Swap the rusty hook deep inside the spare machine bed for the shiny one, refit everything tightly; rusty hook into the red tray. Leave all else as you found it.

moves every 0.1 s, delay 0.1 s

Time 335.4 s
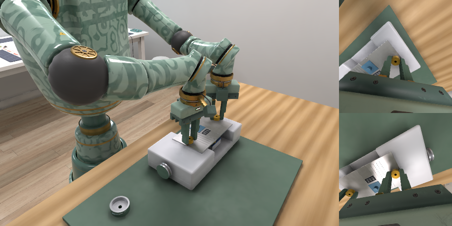C531 R519604390500600501435501424022e467535340 L543603419500600498598501520022e516558488

R499499500500447500500 L499499501500447500500
R499499500500447500500 L499499501500447500500
R499499500500447500500 L499499501500447501500
R499499500501447500500 L499499501500447501500
R499499500501450500500 L499499501500450500500
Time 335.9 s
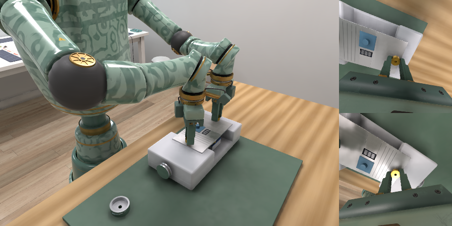C531 R519604390500600501518501402022e467538341 L543603419500600498546502589022e516558487

R499499500500470500500 L498499501500470500500e497503498
R499499500500489500500 L498499501500489500500
hold
hold
R499499500500501500512 L498499501500501500512
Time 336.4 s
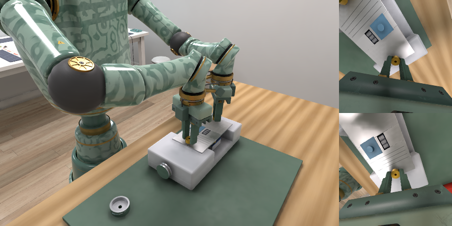C531 R519604390500600501562501422022e466539341 L543603419500600498499502600022e515559487

hold
L499499500
hold
R500500500500503500500 L500500499500504500500
R500500501500521500500 L500500500500522500500
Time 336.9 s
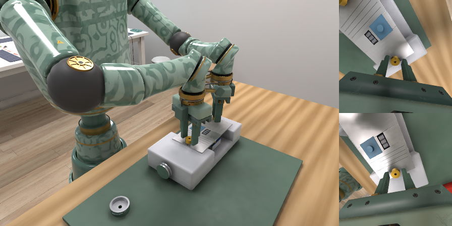C531 R519603390500600501561501421034e466539341 L542603419500600498500502600034e515559487

R499500501500541500500 L499499500500541500500
R499499500500551500500 L499499501500550500500
R500499500500552500500 L500499500500552500500
R500500501500553500500 L500500500500553500500
R500500501500553500500 L500500500500553500500
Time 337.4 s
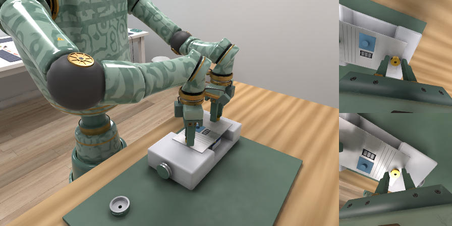C531 R519604390500600501496501400034e466537340 L542603419500600498564502576034e515558487

R500499500500552500500 L500499501500552500500
R499499500500552501500 L500499500500552500500
R499499500500552501500 L499500500500552500500
R500499500500552500500 L499500500500552500500e499502500
R500500500500552500500 L500499501500552500500
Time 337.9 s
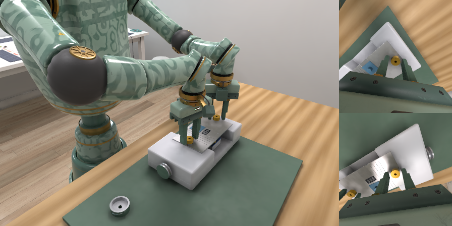C531 R519603390500600501414501448034e467534340 L542603419499600498599501488034e516557488

R499500500500552501500 L500500500500552500500
R499499500500551501500 L500500500500552500500
R500499501499552500500 L499499500499552500500
R500500501499552500500e504491501 L499499501499552500500
R500500500500552500500 L500499501500552499500
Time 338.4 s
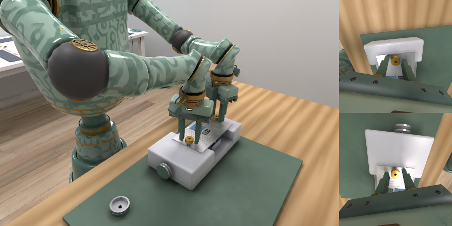C531 R519604390500600501414500551034e469531340 L542603419499600498536499407034e517557488

R499499500500552500500 L500500500500552499500
R499499500500552500500 L500500499500552500500
R500499500500552500500 L500499500500552500500
R500500500501552500500 L499499500499552500500e499502500
R499500500501551500500 L500500501500551500500
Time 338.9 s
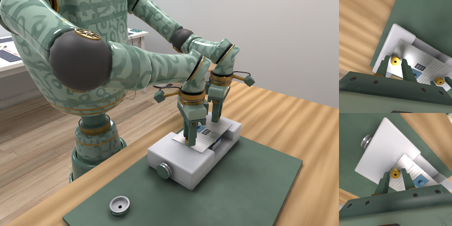C531 R519604390500600501495499600034e470527340 L542603419500600499443499418034e517556488

R499499500500552501500 L499500500500552500500
R500499500500552501500 L500499500500552500500
R500499501500549500477 L500499501500549500477
R500499501500530500500 L500499501500530500500
R499500500500511500500 L499500500500511500500
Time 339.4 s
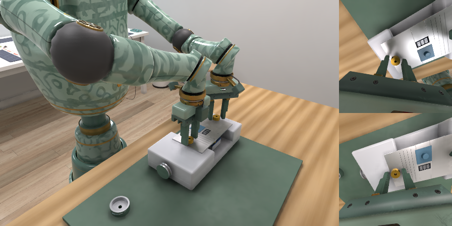C531 R519603390500600501576499565022e471525340 L542603419500600499400500495023e517556488

hold
R499500500500496500500 L499500500500496500500
R499500500500477500500 L499499500500477500500
R499499501500458500500 L499499500500458500500
R499499500500449500500 L499499500500449500500e498503499
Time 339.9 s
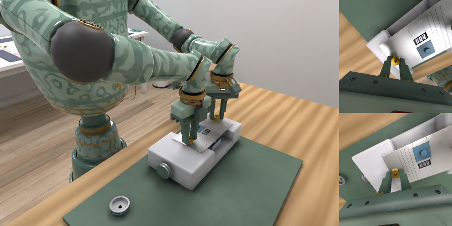C531 R519603390500600501563499578022e471526340 L542603419500600499403499477022e517556488

R499499500500447500500 L500499500500448500500
R499499500500447500500 L500499500500447500500
R499499500500447500500 L500499500500446500500
R499499500500447500500 L500498500500447500500
R499498500501447500500 L500498500500447500500
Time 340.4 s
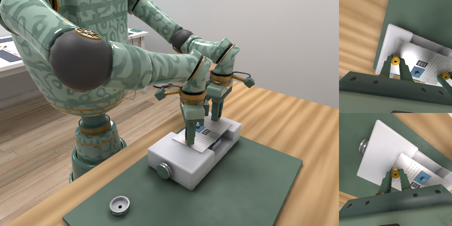C531 R519603390500600501469499595022e470529340 L542603419499600498466498406022e517557488

R499498500501448500500 L500498500500448500500
R499498500500448499500 L500498500500448500500
R499498500500448499500 L500498501500447500500
R499498500500447500500 L500498501501446500500e498501499
R499498500500447500500 L500497501501447500500
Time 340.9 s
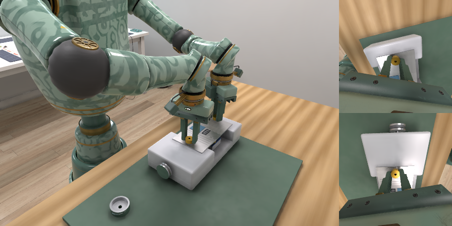C531 R519603390500600501404500527022e468532340 L542603419499600498560499420022e517557488

R499498500500447500500 L500497501500447500500
R499497500500448499500 L500497501500448500500
R499497500500447499500 L499497501501448500500
R499497500500447500500 L499497501501447500500
R499497500500447500500 L499497501500447500500
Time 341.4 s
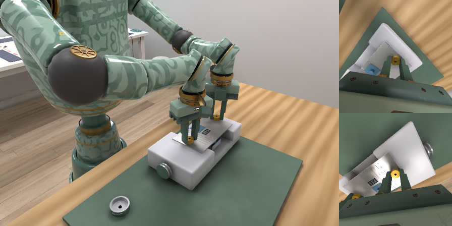C531 R519603390500600501419501442022e467535340 L542603419500600498600500496022e516557488

R499497500500447499500 L499496501500447500500
R499497500500448499500 L499496501501448500500e498501498
R499496500500448499500 L499496501500448500500
R499496500500447499500 L499496501500447500500
R499496500500447500500 L499496501500448500500
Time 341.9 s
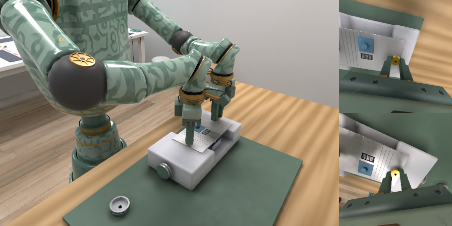C531 R519603390500600501515501401022e466538340 L543603419500600498549502587022e516558488

R499496500500451500500 L499496501500451500500
R499496500500469500500 L498496501500469500500
L498499500500489500500
hold
hold
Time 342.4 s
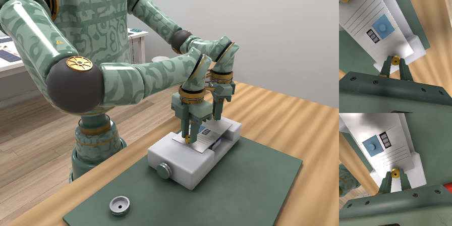C531 R518602390500600501566501425022e466539340 L542602419500600498494502600022e516557488

R497495500500520500500 L498495503500519500500
R492491499500541500500 L496491507500539500500
R482493495500552500500 L492493516500549500500
R472498492500554500500 L487498523500553500500e499510524
R467499491500555500500 L484500528501554500500e497513528
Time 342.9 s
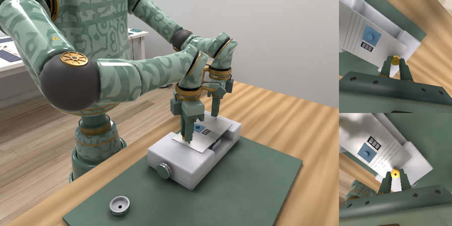C531 R513600388500600501511501401022e461535335 L540600424500600498550502587022e517559495

R466500491500554501500 L484501528501554500500e497511527
R474505494500552501500 L488506521501551501500e494511520
R485510496500547501500 L493510513501544501500e492511511
R493512498500529501500 L497512506500527500500
R498510499500510500500 L499510502
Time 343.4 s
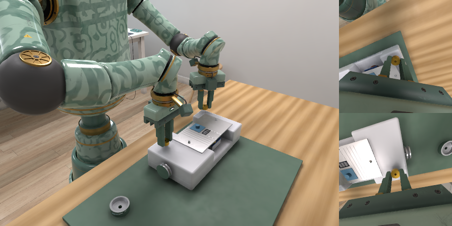C531 R500603385500600501427501432022e454534330 L534603435499600498599501514022e513565504

R499505501 L499505500
R499502501 L499502500
hold
R500501500
R500501500500500500512 L499501500500500500512
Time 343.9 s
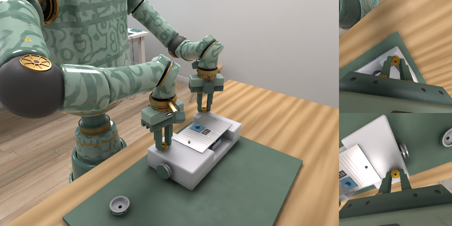C531 R500605385500600501425501434022e454535330 L534605435500600498599501511022e513566504

hold
hold
hold
L500498500
R500497500 L500490499
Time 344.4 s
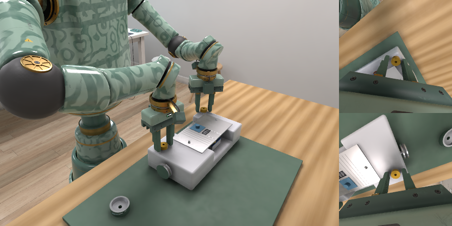C531 R500605385500600501425501434034e453535330 L534605435500600498599501511034e513566504

R500494500 L500483497500502500540
R500491500 L499485490500511500540
R499489500500502500508 L497490480500522500540
R499487499500514500500 L495495467500536500540e494497465
R500487499500528500500 L494498456500545500536e489497454
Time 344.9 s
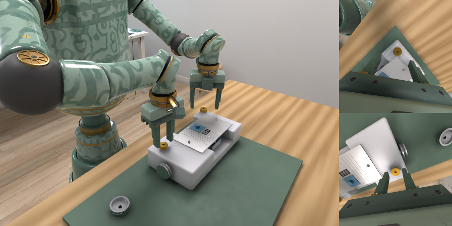C531 R500601385500600501419501441042e454532330 L533599426499600498598500478103e514563495

R500489498500541501500 L493499451500540500500e488493451
R501490497500550501500 L494499452500530499500e489488453
R501492495500554500500 L496499463500516499500e490488465
R501494493500555500500 L496499475
R501496491500556500500 L498499487
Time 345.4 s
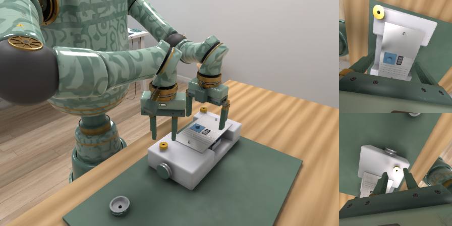C531 R500596383500600501402500518042e454528328 L530599406499600499578500437110e510558476

R501498490500554501500
R501499490500546501500
R502499491500536500500
R501499493500520500500
R500499495500507500500 L499499500
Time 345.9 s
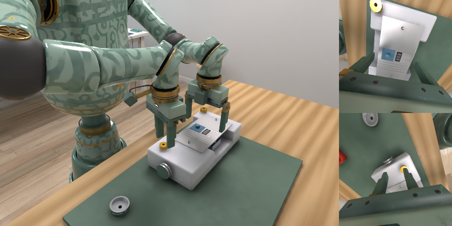C531 R501595377500600501448499585042e451525326 L530599404500600499578500437110e509557473

R500500497
hold
hold
hold
L500511500
L500521500499500500500
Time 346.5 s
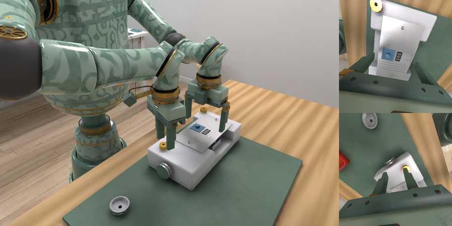C531 R501595376500600501449499586042e451525326 L530599404500600499578500438110e509557473

L500521500
L499515500
L499507500
hold
hold
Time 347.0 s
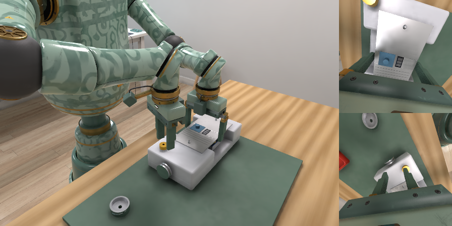C531 R501595376500600501449499586042e451525326 L530607403499600498578499438110e507559473

L500499500500500500485
hold
hold
hold
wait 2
R500499501500522500500 L500491501
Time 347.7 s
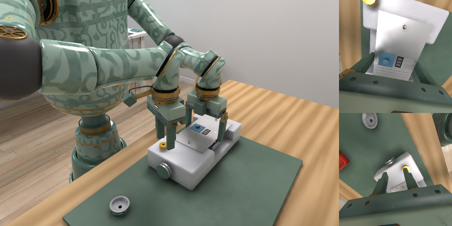C531 R501595376500600501449499586042e451525326 L530607403499600498578499438106e507559473

R500499501500544500500 L500483501
R499499500500553500500 L502480503
R499500500500555501500 L505481507
R500500500500554501500 L511488515
R500499501500550500500 L519495524
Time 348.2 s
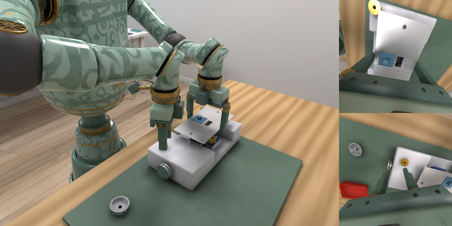C531 R501595376500600501539499592042e452522326 L533599407500600498578499437106e510558476

R499499501500530500500e501495500 L525499533
R501500502500511500500 L530500539
R509500508 L532500542
R518501516 L532500542
R529502526 L532500541
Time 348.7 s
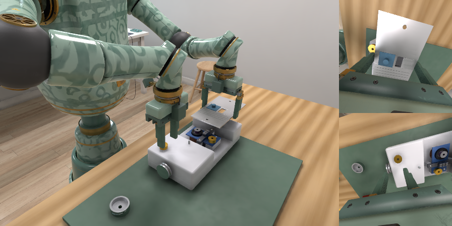C531 R505596380500600501562499578042e457522329 L549599427499600498578499437106e516559492

R537502533 L532500541
R541502537 L531500541e505499523
R541502537 L529500538e504499519
R538502534 L522500529
R532502529 L515499520
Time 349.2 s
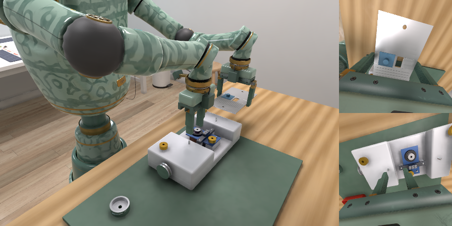C531 R526597399499600501562500578042e478524347 L565600447499600498578499437106e519558504

R521505519 L507498509
R511508510 L502498502
R505506503
R501502501
hold
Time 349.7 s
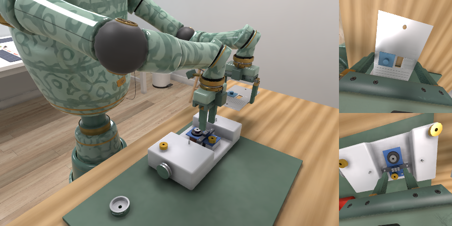C531 R533600404500600501562499578042e483527355 L567600449500600498578499438106e520557505

hold
hold
R500510500 L499499500
R500519500499499500500
R499518500
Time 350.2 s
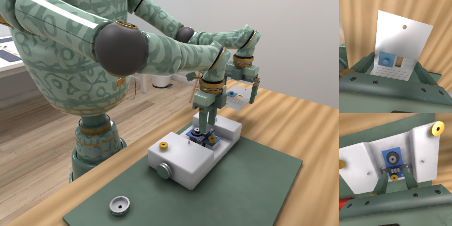C531 R533603404500600501562499578042e482528355 L567600449500600498578499438106e520557505

R499512501500500499500
R499506501
hold
hold
R500499500500500500473
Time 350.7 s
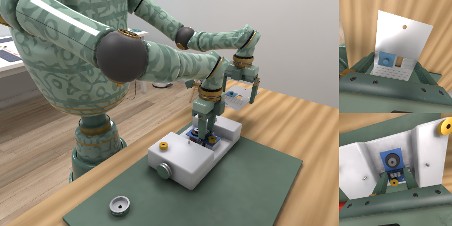C531 R533608404500600501562499579042e482532356 L567600449500600498578499438106e520557505

hold
hold
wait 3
R499490500
R499482500
R498479497
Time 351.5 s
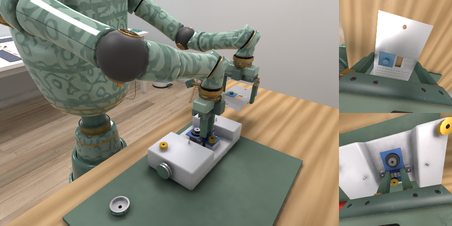C531 R533606404501600501562499579027e482531356 L567600449500600498578499438106e520557505

R497482493
R494488483
R491495473
R488499462
R485500456
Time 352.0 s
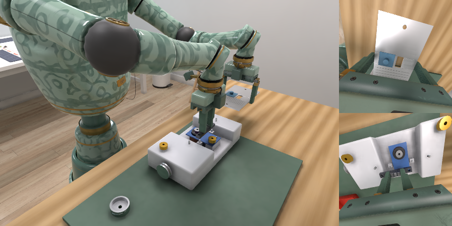C531 R530599395501600501562499579027e476526346 L567600449500600498578499438106e520557505

R485500456
R487500460
R491504472
R494509484
R497511492
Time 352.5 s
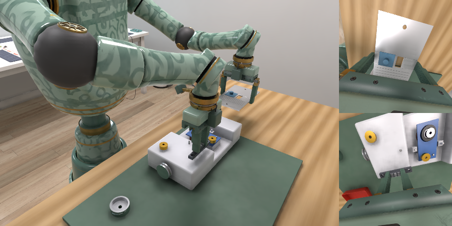C531 R524601375501600501562499579027e465526336 L567600449500600498578499438106e520557505

R498511498
R499507500
hold
hold
hold
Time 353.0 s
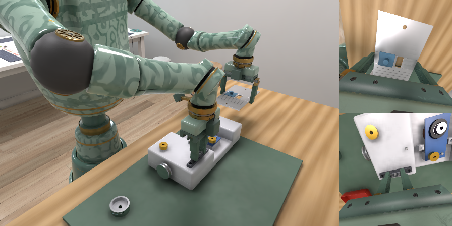C531 R524604374500600501562499579027e465528336 L567600449500600498578499438106e520557505

R500501501500500500515
hold
hold
R499500500
R500495501
R500488502
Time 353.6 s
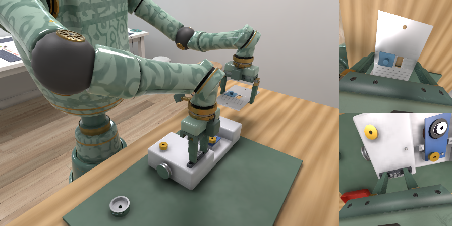C531 R524604374500600501562499579042e465528336 L567600449500600498578499438106e520557505

R504485507500503500494
R509490515500508500500
R514496526500515500500
R520498536500521500500
R522498540500522500500
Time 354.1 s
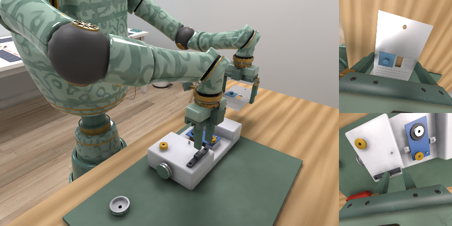C531 R528600383500600501574499567036e470525340 L567600449500600498578499438106e520557505

R520499537500518500500
R515501528500511500500
R508504517500504499500
R503505508
hold
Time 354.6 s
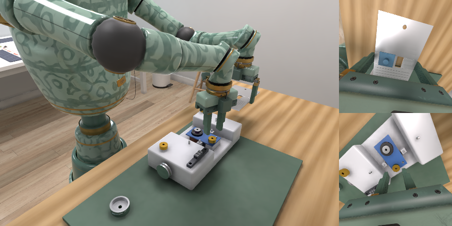C531 R537601398500600501587500549036e482526353 L567600449500600498578499437106e520557505

R500500501
R500499500500500500500
hold
hold
hold
R499510500
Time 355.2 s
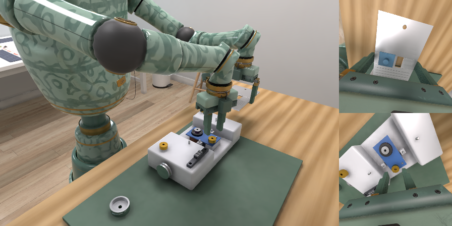C531 R537601398500600501587499549036e482526354 L567600449500600498578499438106e520557505

R499519500
R499519500
R499513500
R500506500
hold
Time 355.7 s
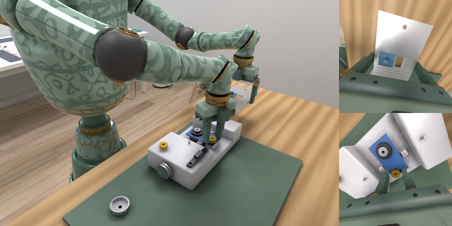C531 R537609398500600501587500549036e482531356 L567600449500600498578499438106e520557505

hold
R499499500500500500475
hold
hold
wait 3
R499499500500478500500
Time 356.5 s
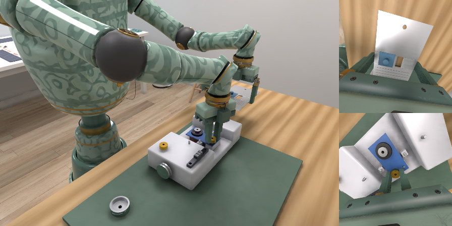C531 R537609398500600501587499549022e482531356 L567600449500600498578499438106e520557505

R499499500500456500500
R499499500500447500500
R499499500500447500500
R499499500500448500500
R499499500500448500500
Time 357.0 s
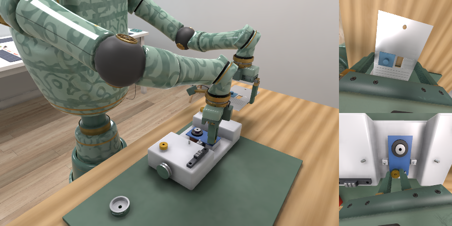C531 R537609398500600501524499597022e481534356 L567600449500600498578499438106e520557505

R499499500500448500500
R499499500500448500500
R499499500500447500500e499502500
R499499500500448500500
R499499500500447500500
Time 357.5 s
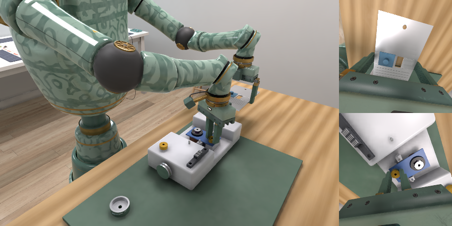C531 R537609398500600501440500580022e480536356 L567600449500600498578499438106e520557505

R499499500500446500500
R499499500500447500500
R499499499500447500500
R499499499500448500500
R499499500500448500500
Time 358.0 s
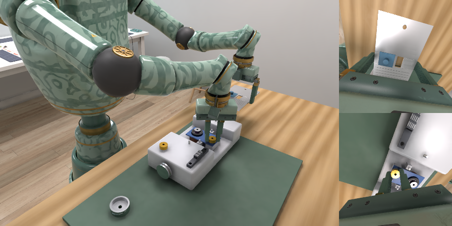C531 R537609398500600500401500483022e479540356 L567600449500600498578499438106e520557505

R499499500500447500500
R500499500500448500500
R500499500500447500500
R500499500500447500500
R500499500500447500500
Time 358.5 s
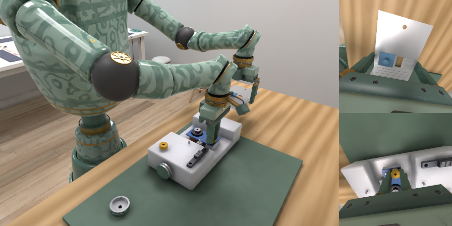C531 R537609398500600501460501408022e478542356 L567600449500600498578499437106e520557505

R500499500500447500500
R500499500500448500500
R500499500500452500500
R500499500500469500500
R500499500500488500500
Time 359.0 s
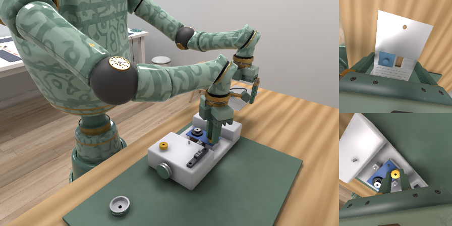C531 R537609398500600501550500413022e477544357 L567600449500600498578499437106e520557505

hold
hold
R500499500500501500510
hold
hold
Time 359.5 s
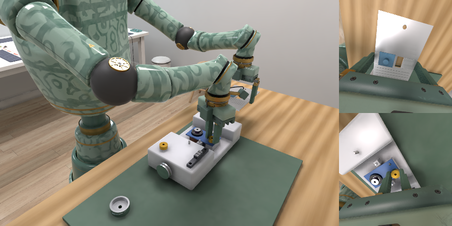C531 R537609398500600501554500416032e477544357 L567600449500600498578499438106e520557505

hold
R499499500500504500500
R499499500500522500500
R499500500500541500500e502494498
R499500500500550500500
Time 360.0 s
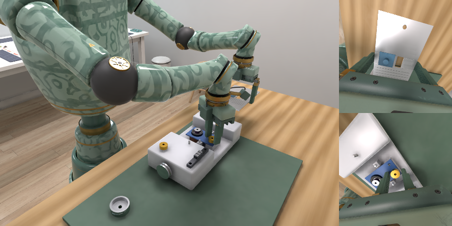C531 R537609398500600501533501406032e478543357 L567600449500600498578499438106e520557505

R499499500500552500500
R499499501500552500500
R499499500500553500500
R500499500500552500500
R500499500500552500500
